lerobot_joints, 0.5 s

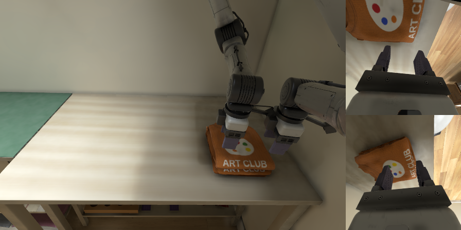R joints 42 29 -95 97 44 -67 -97, 348 -83 932, 0 7 -100, -8 -99 -7, 56. L joints 30 5 -97 93 30 -89 90, 211 -74 930, -1 7 -100, -8 -99 -7, 57. Torso joints 710. Base. Camera 56 -512 1308, -4 82 -57, 100 7 3
{"right_j1.pos": 42.2, "right_j2.pos": 28.6, "right_j3.pos": -94.7, "right_j4.pos": 97.2, "right_j5.pos": 43.6, "right_j6.pos": -66.9, "right_j7.pos": -96.9, "right_grip.pos": 60, "left_j1.pos": 30.4, "left_j2.pos": 4.8, "left_j3.pos": -97.4, "left_j4.pos": 92.6, "left_j5.pos": 30.4, "left_j6.pos": -88.6, "left_j7.pos": 90.5, "left_grip.pos": 60, "t1.pos": 709.8, "forward.pos": 0.0, "left.pos": 0.0, "turn_left.pos": 0.0}

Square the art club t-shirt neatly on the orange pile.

{"right_j1.pos": 40.4, "right_j2.pos": 26.6, "right_j3.pos": -96.9, "right_j4.pos": 86.5, "right_j5.pos": 45.4, "right_j6.pos": -55.2, "right_j7.pos": -109.8, "right_grip.pos": 40, "left_j1.pos": 27.5, "left_j2.pos": -1.7, "left_j3.pos": -96.8, "left_j4.pos": 76.3, "left_j5.pos": 29.0, "left_j6.pos": -84.0, "left_j7.pos": 93.6, "left_grip.pos": 41, "t1.pos": 710.2, "forward.pos": 0.0, "left.pos": -0.1, "turn_left.pos": 0.0}
